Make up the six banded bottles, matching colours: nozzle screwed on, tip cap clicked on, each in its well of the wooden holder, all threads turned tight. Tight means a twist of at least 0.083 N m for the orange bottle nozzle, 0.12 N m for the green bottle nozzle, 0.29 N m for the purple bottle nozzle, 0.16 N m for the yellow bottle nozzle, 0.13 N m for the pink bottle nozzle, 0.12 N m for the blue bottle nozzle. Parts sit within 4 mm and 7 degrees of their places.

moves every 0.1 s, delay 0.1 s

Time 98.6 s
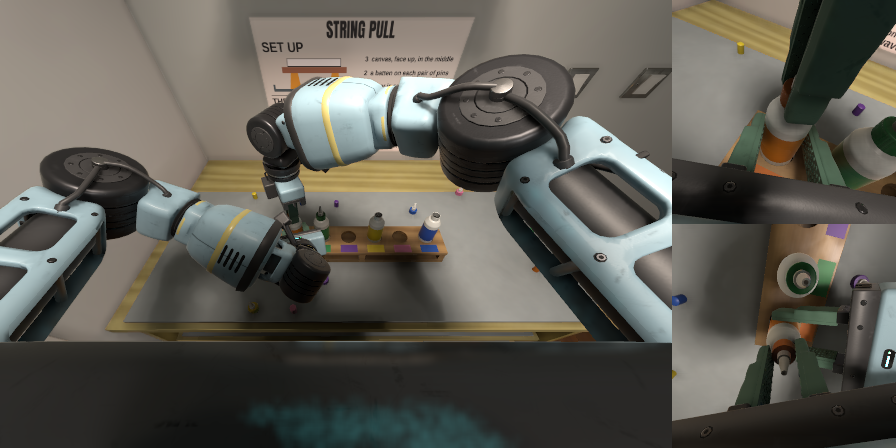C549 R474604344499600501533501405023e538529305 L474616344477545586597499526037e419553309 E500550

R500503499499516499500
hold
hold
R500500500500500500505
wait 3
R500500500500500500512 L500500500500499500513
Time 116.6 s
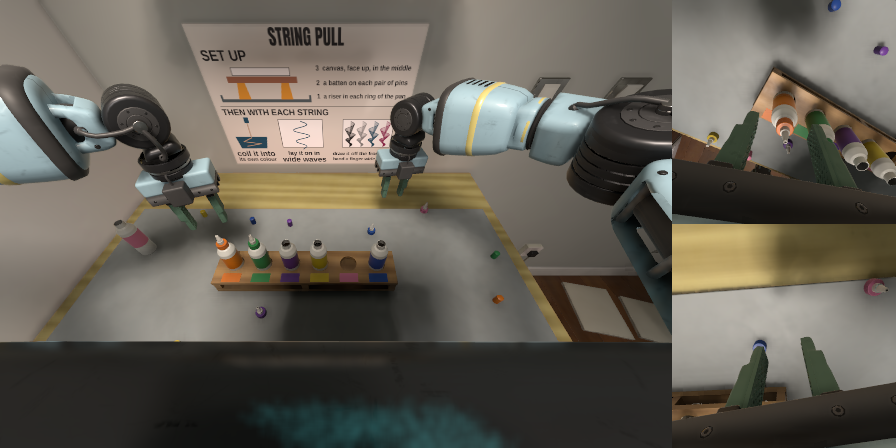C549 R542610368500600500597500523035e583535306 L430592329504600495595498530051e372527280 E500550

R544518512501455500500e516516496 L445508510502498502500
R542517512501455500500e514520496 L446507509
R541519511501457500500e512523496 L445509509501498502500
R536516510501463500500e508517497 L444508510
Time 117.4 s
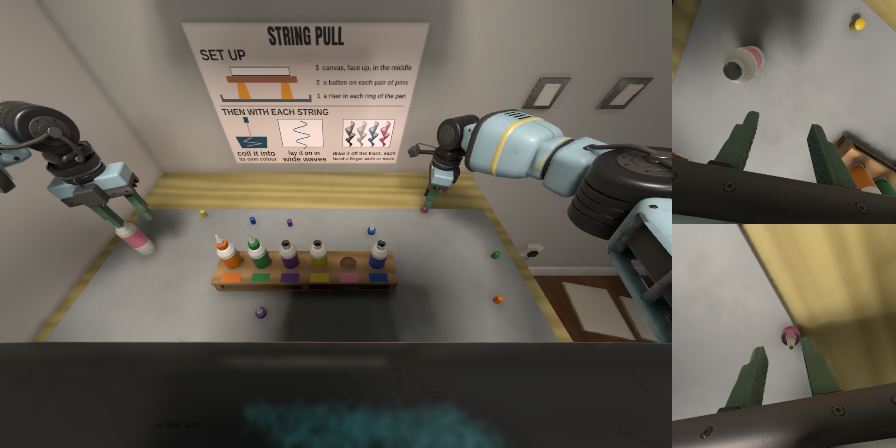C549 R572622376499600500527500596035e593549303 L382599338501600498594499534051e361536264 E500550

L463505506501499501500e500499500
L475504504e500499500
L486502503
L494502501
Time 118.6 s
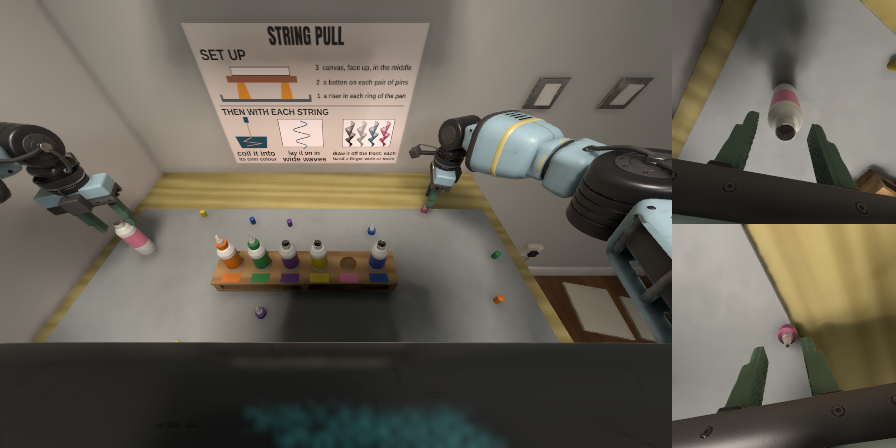C549 R573623376500600500524500597035e593550303 L367609341499600500594501535051e360538264 E500550

L500519500
L501512500
L500506500500500500496
hold
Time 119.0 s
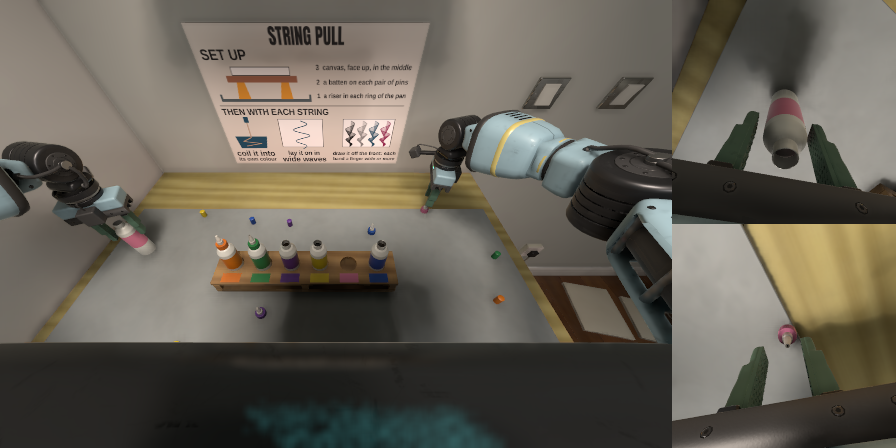C549 R573623376500600500524500597035e593550303 L368617341499600500594501535051e361541266 E500550

L500501499500500500496
hold
L500500500500500500496
hold
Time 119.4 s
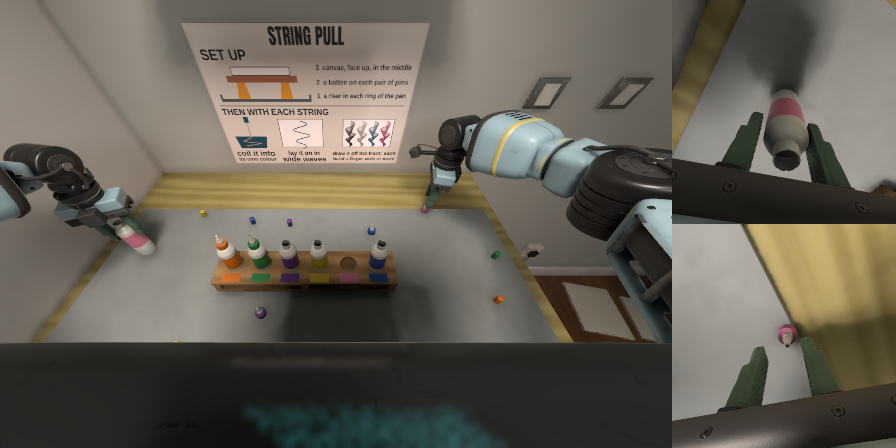C549 R573623376500600500524500597035e593550303 L367617341499600500594501535039e361541265 E500550

L500500500500500500496
L500500500
L500500500500500500496
hold
L501499500500500500496
L505495501
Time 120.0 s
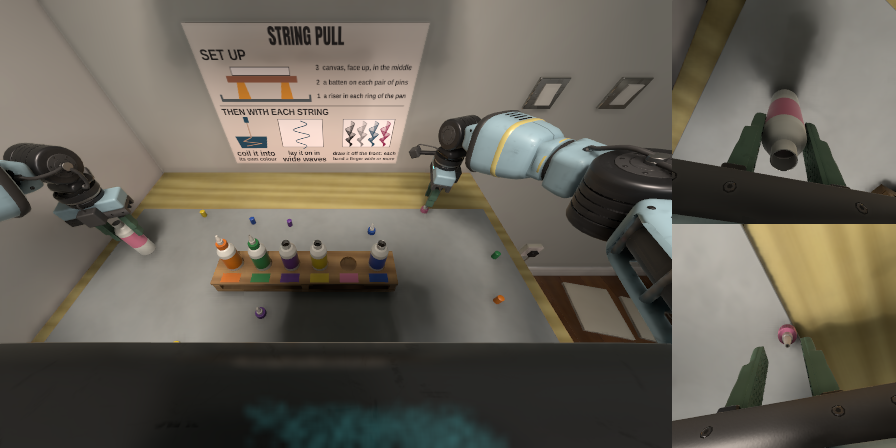C549 R573623376500600500524500597035e593550303 L367617341499600500594501535037e361541266 E500550

L511490502
L524490505500500500505
L537493508e507493511
L548494510e511491518
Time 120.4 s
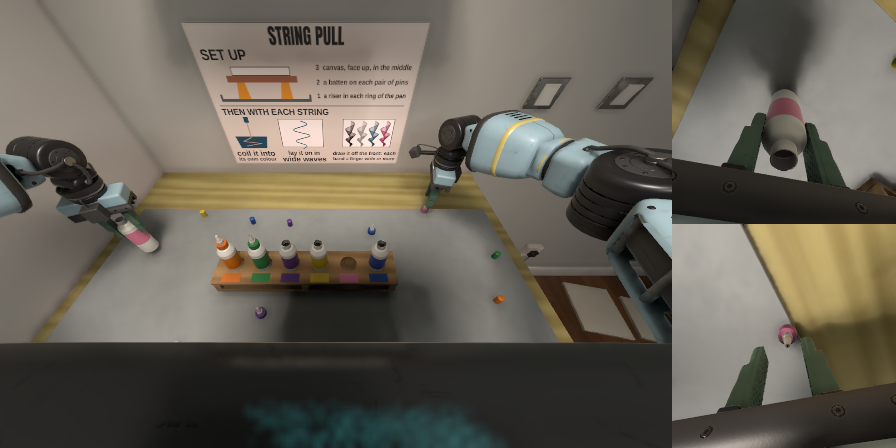C549 R573622376500600500524500597035e593550304 L373614342499600500594501535037e362540267 E500550

L554494510
L558495509
L558494509500500499500
L558494508e520493525
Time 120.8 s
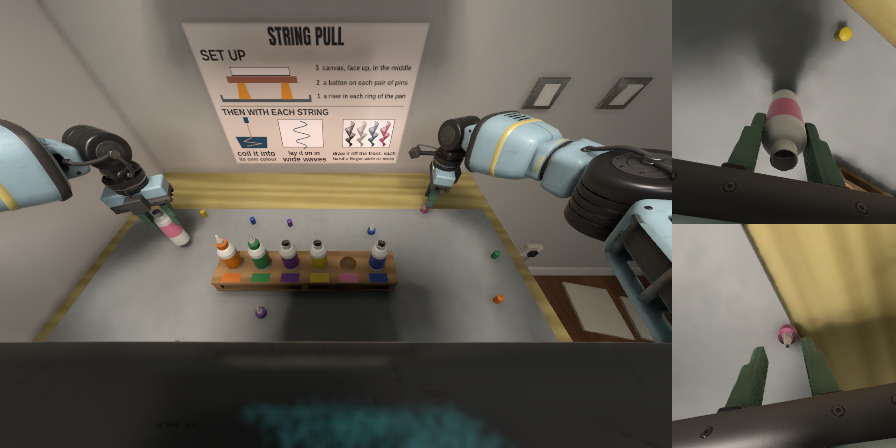C549 R573623376500600500524500597035e592550304 L395612346499600500594501535037e367537275 E500550

L558494507e523492526
L559494506e525492526
L558495505
L558495503
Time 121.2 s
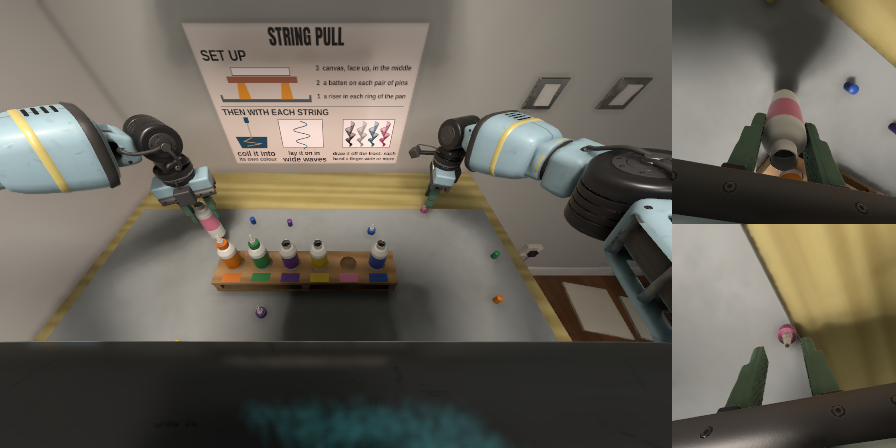C549 R573623376500600500524500597035e592550304 L421609348500600500594500535037e377534286 E500550

L558494502
L559495501
L557495499e536493522
L558494497
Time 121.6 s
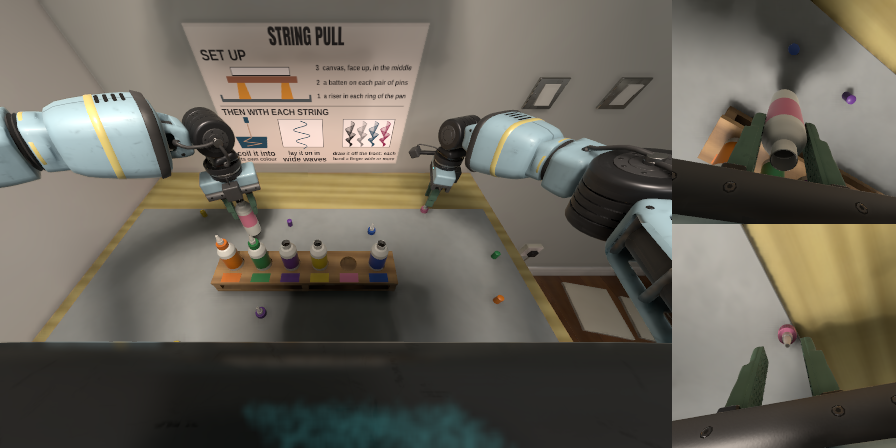C549 R573623376500600500524500597035e592550304 L447607349500600500594500535037e391533297 E500550

L558494494
L556495490500500500500
L556494488
L556494483e539494511
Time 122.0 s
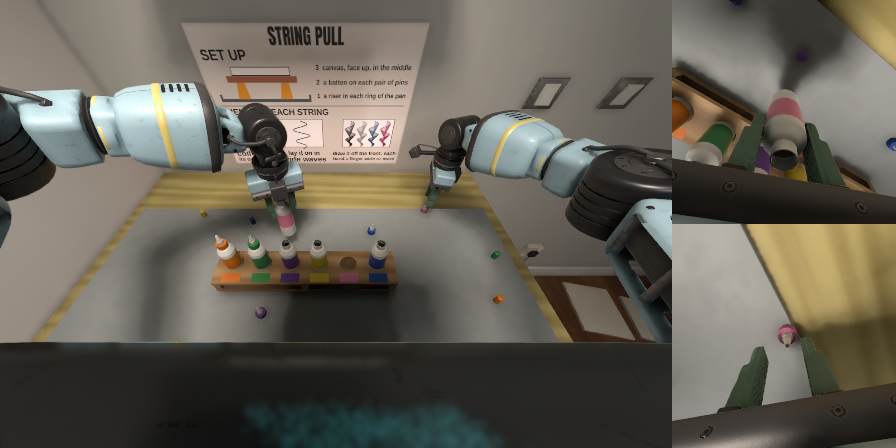C549 R573623376500600500524500597035e592550304 L472605345500600500594500535037e407531305 E500550

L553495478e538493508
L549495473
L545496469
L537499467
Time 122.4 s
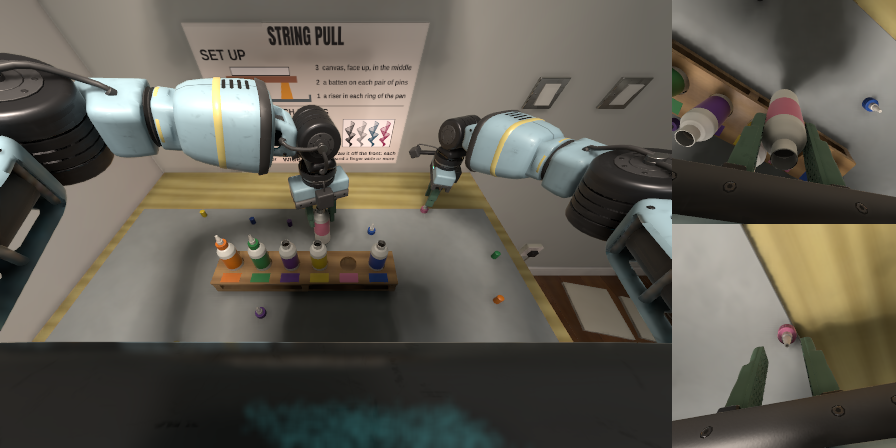C549 R573623376500600500524500597035e592550304 L495603336500600500594500535037e424528308 E500550

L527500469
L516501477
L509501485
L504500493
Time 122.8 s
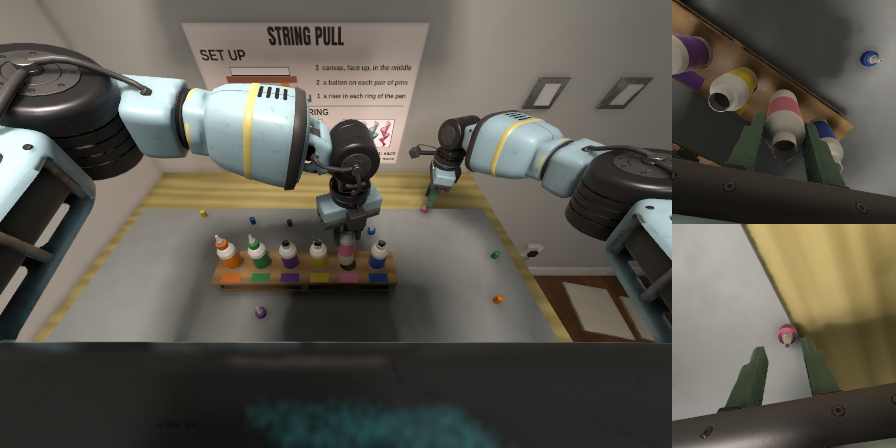C549 R573623376500600500524500597035e592550304 L507602323500600500594500535037e432527309 E500550

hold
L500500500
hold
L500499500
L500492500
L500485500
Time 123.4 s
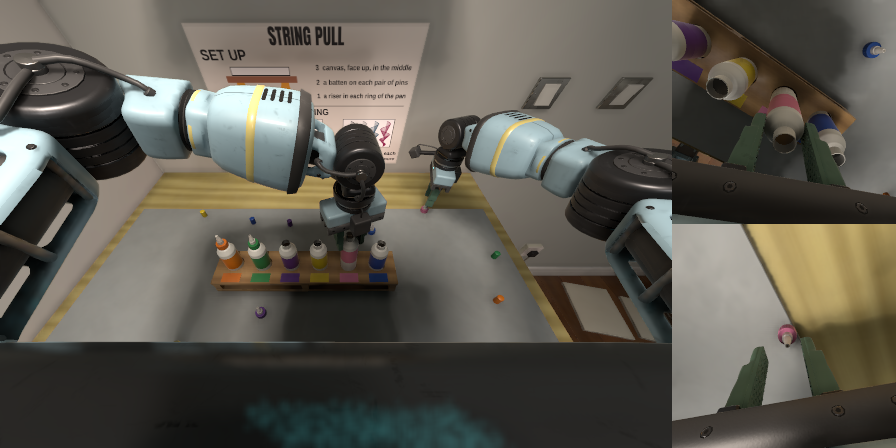C549 R573623376500600500524500597035e592550304 L508602321500600500594500535037e433527309 E500550

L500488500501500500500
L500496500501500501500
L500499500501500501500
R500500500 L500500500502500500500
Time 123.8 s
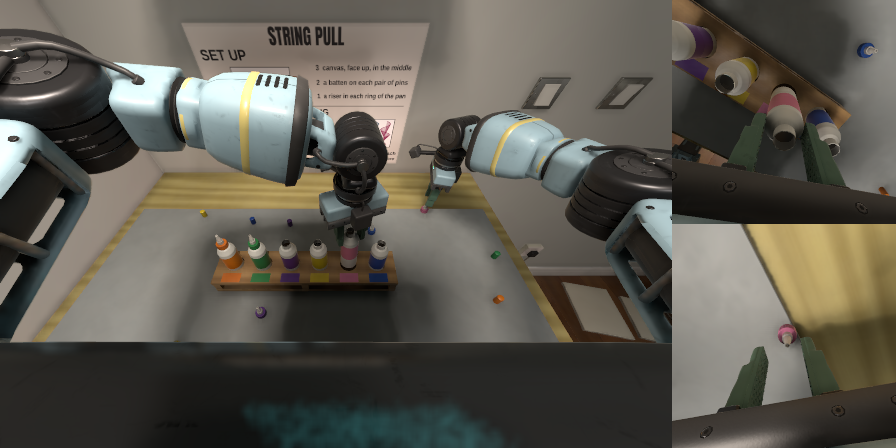C549 R573623376500600500524500597035e592550304 L508598321500600501594500535037e433525309 E500550

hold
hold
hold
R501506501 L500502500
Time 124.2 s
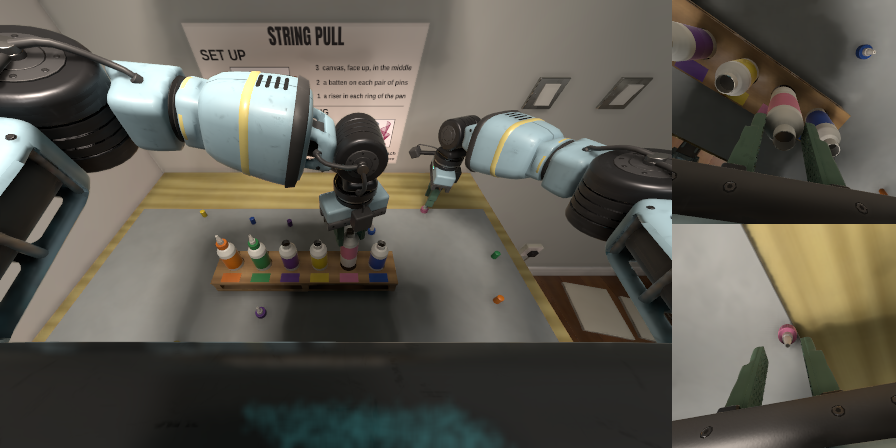C549 R573623376500600500524500597035e593550304 L508598321500600503594499535037e433524308 E500550

R501512501 L500506499
R500519501 L500510499e503501500
R500522501 L500512500
R500520501 L500515500
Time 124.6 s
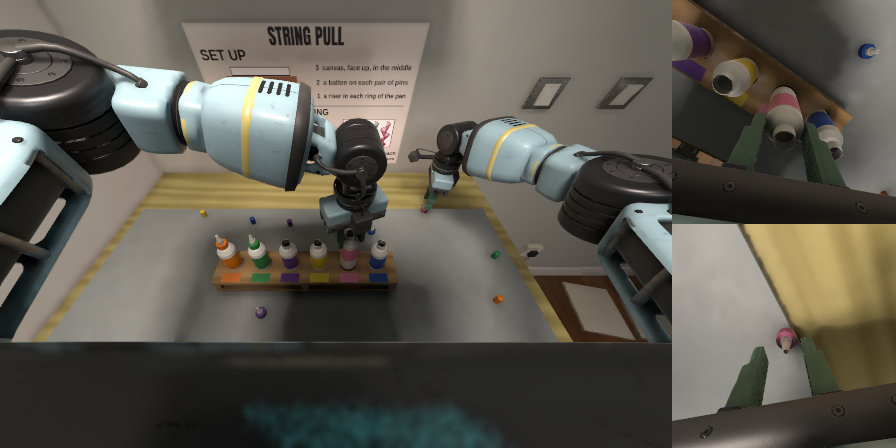C549 R573627376500600500524500597035e591553304 L508601321499600503594500535037e433525309 E500550

R500517500 L500520500
R500509500 L500517500
R500504500 L500511500
L500506499
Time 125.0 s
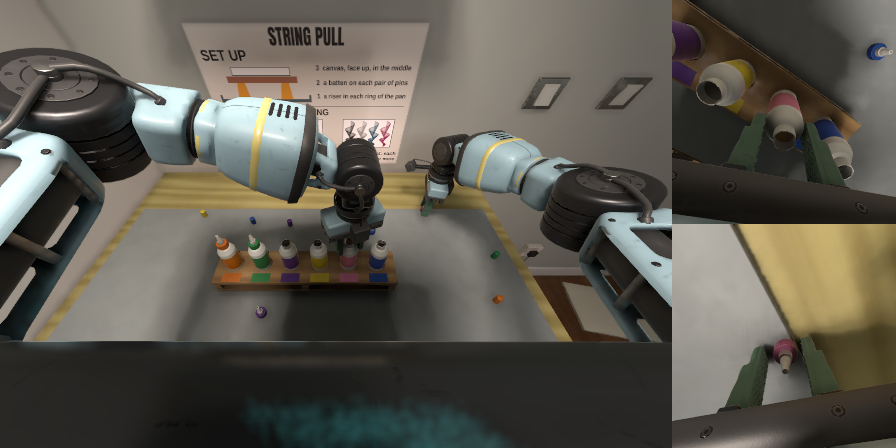C549 R573634377500600500524500597035e588557304 L508608321500600503594500535037e434528309 E500550

R500501500
hold
hold
L500500500500500500500
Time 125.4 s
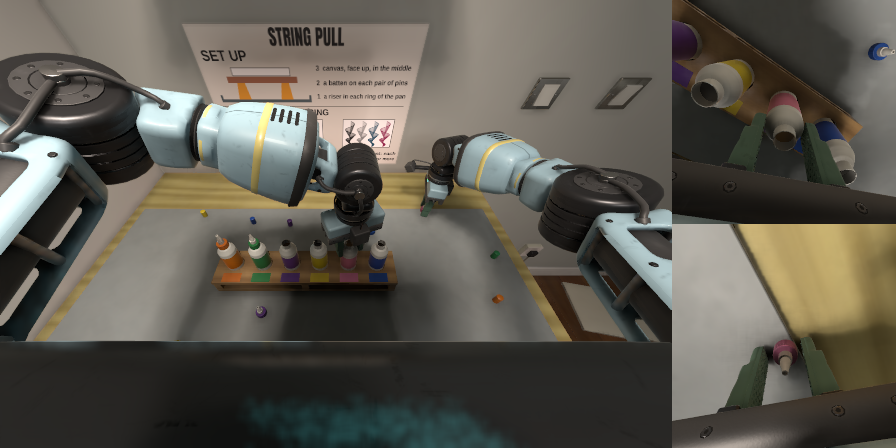C549 R573635377500600500524500597035e588558305 L508609321500600503594499535037e434529310 E500550

hold
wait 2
R500500500500500500496 L500500500500500500514
hold
R500500500500500500496
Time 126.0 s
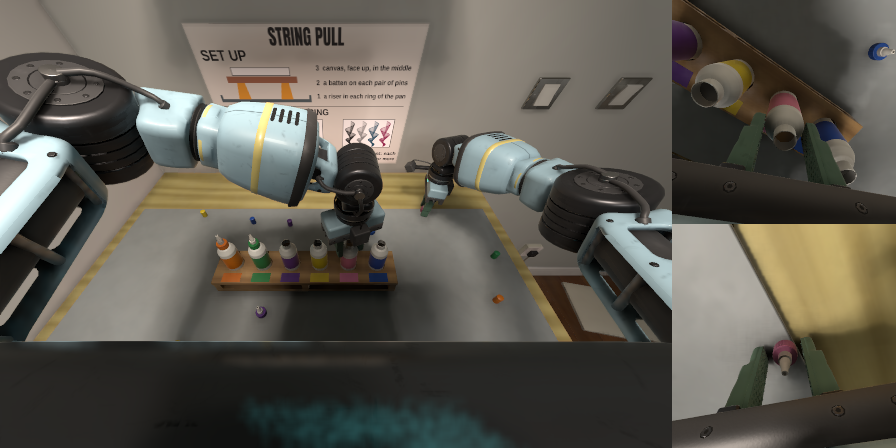C549 R573635377500600500524500597032e588558304 L508609321500600503594499535045e434529310 E500550

hold
R500500500500500500496
hold
R500500500500500500496
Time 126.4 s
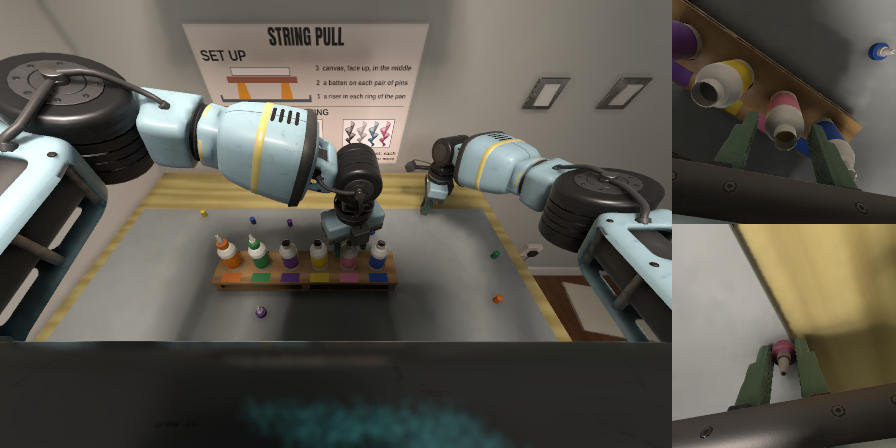C549 R573635377500600500524500597024e588558304 L508609321500600503594499535051e434529310 E500550

hold
R500500500500499500496
R498495498500497500505 L500495500
R494489496500493500500 L499488500
R485484492501484500500 L499479499501500500500
R476482486501473500500 L500474499503501500500
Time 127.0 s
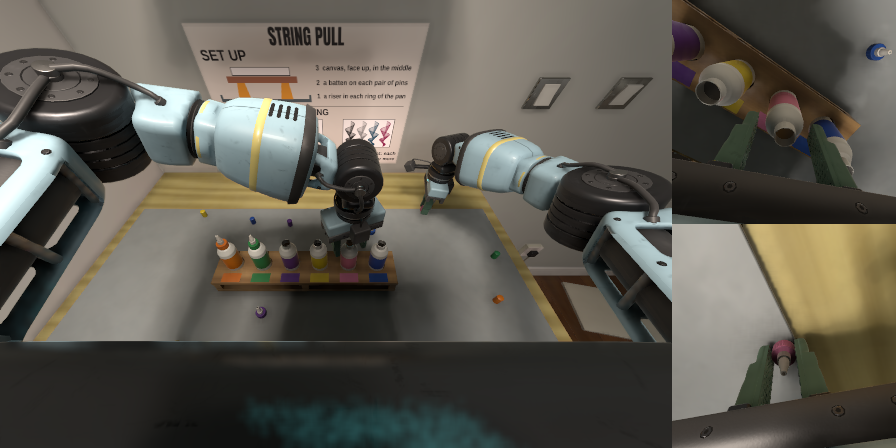C549 R572633376500600500519500598023e590556304 L508606321500600503594499535051e434528309 E500550

R468480481500464500500 L499480499508503501500
R464479478500459500500e505483499 L498491497513505501500
R473486484500470500500 L498498497510504500500e499494498
R489494494500488500500 L499500499504501500500e497508502
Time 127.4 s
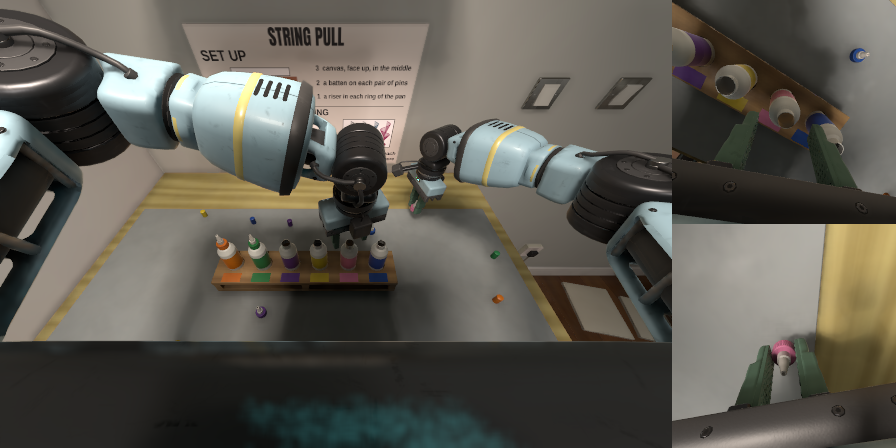C549 R559625369500600500469500595023e594550303 L507599320499599515595496531051e433521308 E500550

Le496518505
R493496497500491500500 L500500501505502501500e497511503
R477487487500473500500 L498500498515505502500
R463479478501459500500 L496499495522507502500
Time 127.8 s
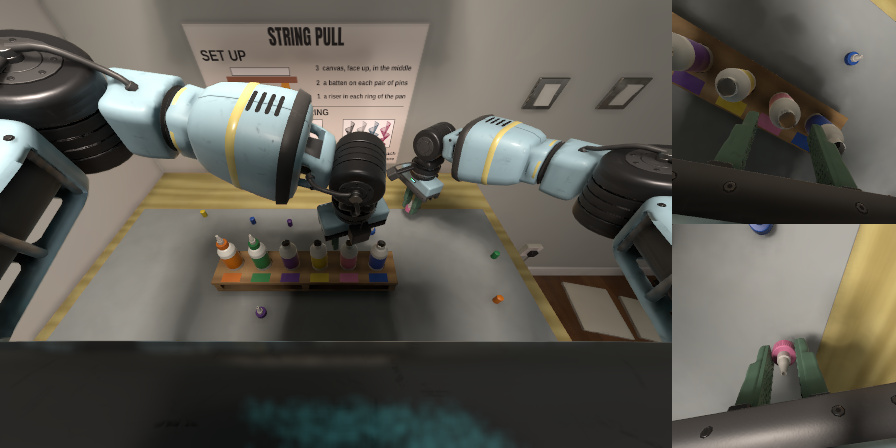C549 R555623367500600500455500589023e594548303 L507599320499598521596495529051e431525308 E500550

R458477475501454500500e494486502 L496498494525508503500
R459479476500454500500e490486504 L496499495525508504500
R459479476500453500500e487488505 L496499496525507505500
R459479476500454501500e486490505 L495499496524507506500
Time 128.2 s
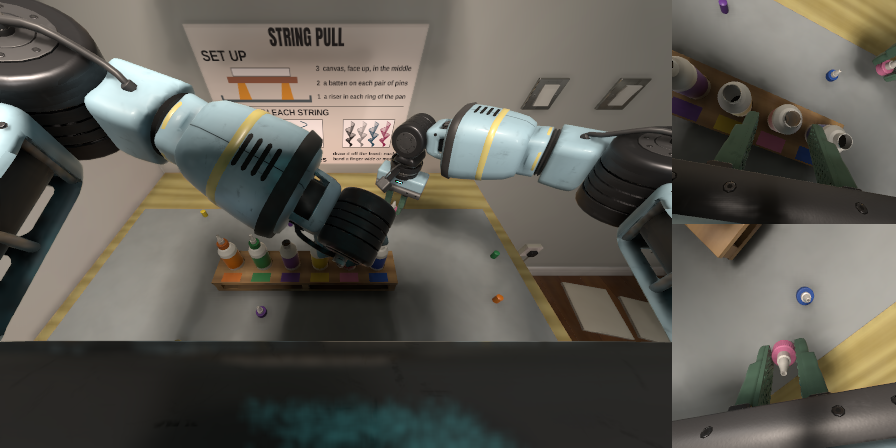C549 R538614358500600501410500543023e591543304 L506598318500584554598490515051e437519307 E500550

R459477476500453501500e483489505 L496498495524506507500
R459479476500453500500e480490505 L496500494523505506500
R460479477500454500500e478490505 L497502495520504505500
R462481479500457500500e478491504 L498503496515503504500
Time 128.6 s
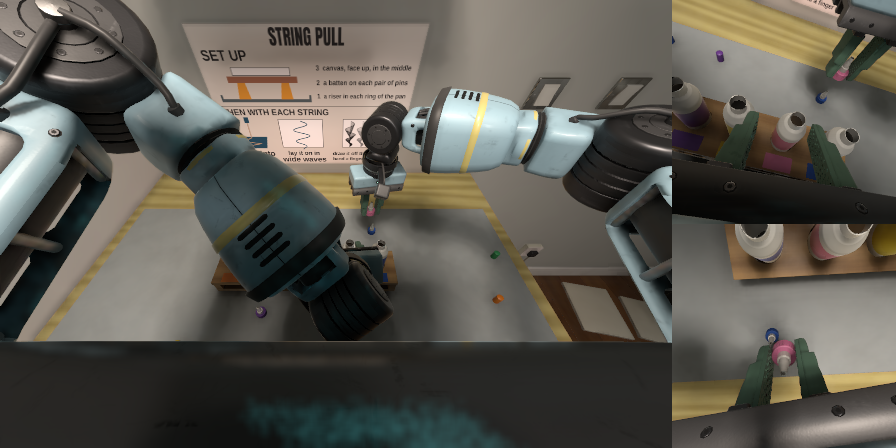C549 R520604347500600500403500475023e584538307 L504598316500560580600495503051e451517305 E500550

R467484481500463501500e480493504 L498502497510502503500
R475486486500472501500 L499500498506501502500
R483491490500481500500
R490494494500488500500
